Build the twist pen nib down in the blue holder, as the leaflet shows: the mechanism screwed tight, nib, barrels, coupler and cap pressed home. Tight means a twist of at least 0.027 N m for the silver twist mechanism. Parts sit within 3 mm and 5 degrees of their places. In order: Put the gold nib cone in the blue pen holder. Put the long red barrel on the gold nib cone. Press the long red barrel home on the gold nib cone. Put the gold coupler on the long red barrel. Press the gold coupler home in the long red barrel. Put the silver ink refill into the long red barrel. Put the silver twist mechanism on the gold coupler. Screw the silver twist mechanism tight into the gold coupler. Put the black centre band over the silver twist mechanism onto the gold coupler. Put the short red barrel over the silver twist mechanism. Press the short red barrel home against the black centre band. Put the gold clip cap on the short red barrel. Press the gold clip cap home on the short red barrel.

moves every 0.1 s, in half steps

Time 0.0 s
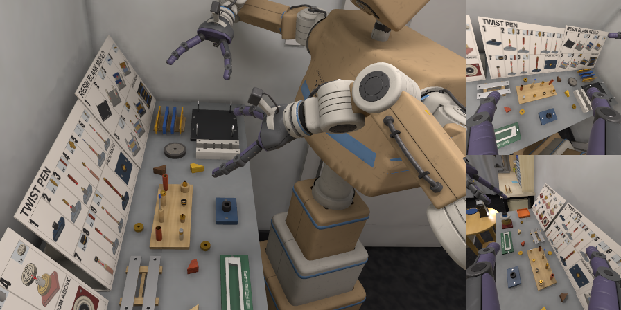C538 R483599457469545416406496533126t500426646i500574647e503592562 L503605393432561541525467591126t500575646i500426647e577577320

R502498500 L502498500
B499504494
B497515479
R507496497 B496528461
B495537449
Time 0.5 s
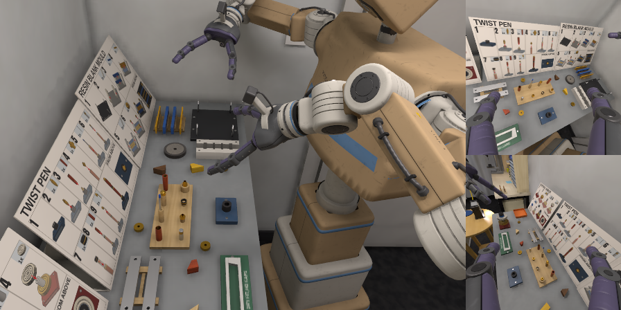C538 R487599459462545419409496540126t500426646i500574647e513591561 L502605393435561546532467589126t500575646i500426647e572577315

B494539446
B495536452
B496525466
B498510484
B498504487
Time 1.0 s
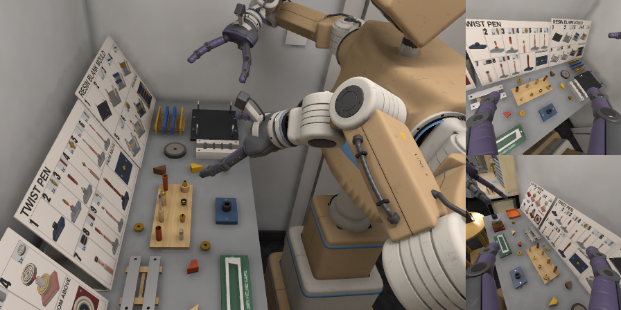C538 R494599458452546425415496552126t500426646i500574647e535592558 L500605391442561554543466584126t500575646i500426647e558577306

B498503481
B498503479
B499501489
B499500497
R500498500 B500500498
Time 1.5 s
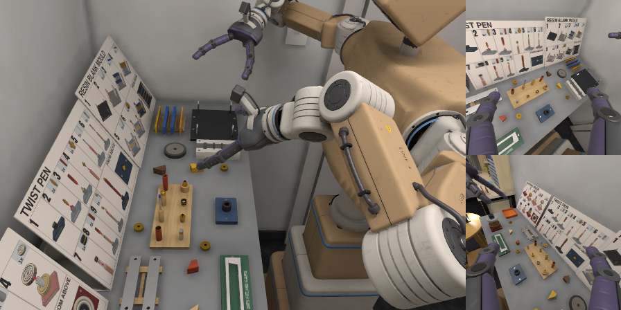C538 R496599463449545427417496556126t500426646i500574647e542591560 L499605395444561557547467582126t500575646i500426647e553577307

B500500496
B500500495
B499501494
B499501492
B499501490
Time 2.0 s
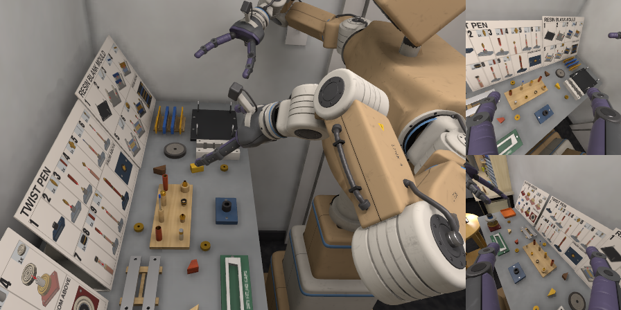C538 R498599465447545428418496558126t500426646i500574647e545591561 L499605398446561558549467581126t500575646i500426647e550577308

B499501489
B499502488
B498502487
B498502486
B499502485
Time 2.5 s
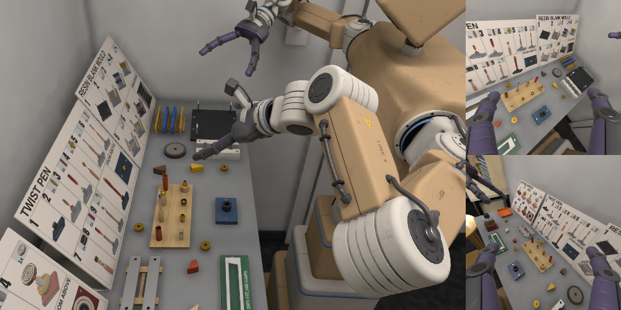C538 R500599469444545431421496561126t500426646i500574647e552592562 L498605402449561560553467578126t500575646i500426647e545577309

B499502484
B498502484
B498502483
B498502483
B498502482
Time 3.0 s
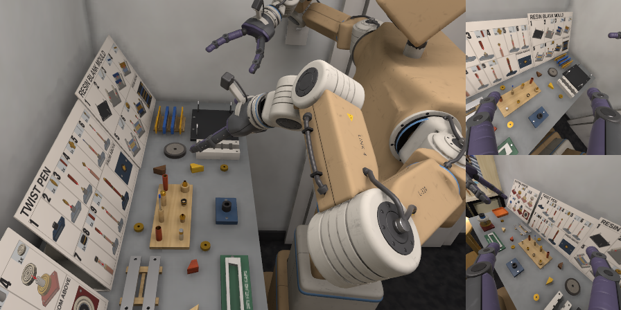C538 R503599474440545434425496566126t500426646i500574647e561592564 L497605407453561564557467575126t500575646i500426647e539577312

B498502482
B498502482
B498503483
B498503483
B498502483
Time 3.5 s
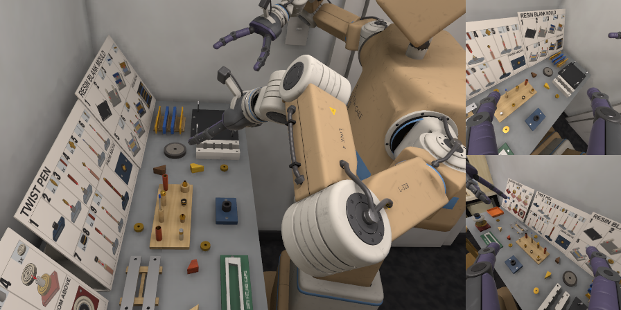C538 R507599479435545439430496571126t500426646i500574647e571592565 L496605412457561567562467571126t500575646i500426647e532577315

B498502483
B499502484
B499502485
B498502486
B498502488
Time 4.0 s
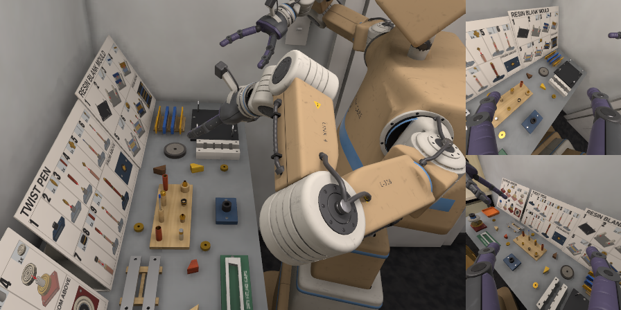C538 R511599483432545442434496575126t500426646i500574647e579592565 L496605417461561569566467567126t500575646i500426647e526577318

B499501489
B499501489
B499501490
B499501492
B499501494
